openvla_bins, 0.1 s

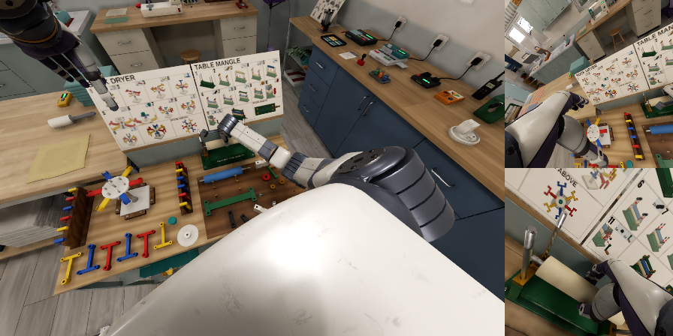R -138 -140 874, 1 54 84, -31 -80 51, 36, tips 15 20 124, 24 71 125, 6 72 125, -10 42 56, -22 41 51. L -317 -165 361, 0 54 84, 63 66 -42, 96, tips 15 12 123, 21 -106 124, 4 -106 125, -13 -107 122, -28 -104 102. Base. Head -39 57. Camera 783, 0 -54 -84

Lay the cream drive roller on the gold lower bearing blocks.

128 131 133 128 128 128 58 128 128 128 128 128 128 128 128 128 128 128 128 128 128 128 128 128 128 128 128 128 255 128 128 128 128 128 128 128 128 128 128 128 128 128 128 128 128 128 128 128 128
